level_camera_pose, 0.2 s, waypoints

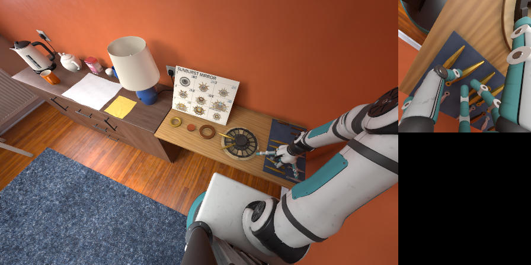R 458 788 266, 0 100 0, 59 0 81, 25, tips 0 -21 146, 112 -36 129, 12 16 147, -12 16 147, -112 -36 129. Base. Camera 830, 0 87 50, 100 0 0
R615697316500600500559500581025t500500500i500500500m500500500r500500500l500500500 B500500500

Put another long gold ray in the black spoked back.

R614699317500600500559500581025r499499500
